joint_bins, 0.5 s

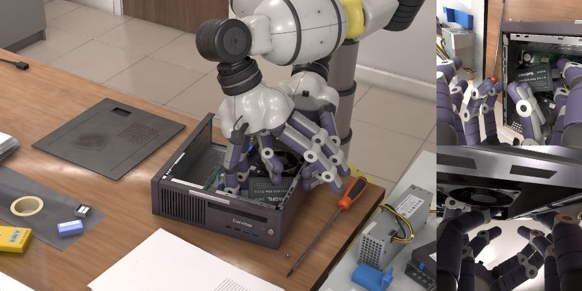R joints 85 -14 -107 63 29 -51 -6, 896 360 103, 79 36 -51, -43 90 -4, 40, tips 29 -32 234, 29 34 235, -29 32 234, -29 -32 234. L joints 81 6 -69 31 -132 109 -56, 924 367 94, -14 43 -89, 23 -86 -45, 202, tips 30 117 234, 29 -115 234, -29 -115 235, -29 115 235. Torso joints 592. Camera 1924 924 930, -67 -50 -55, -61 79 2

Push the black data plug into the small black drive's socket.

128 128 128 128 128 127 128 32 128 128 128 128 127 127 128 128 128 128 128 128 128 129 130 128 130 127 128 241 128 128 128 128 128 128 128 128 128 128 128 128 128
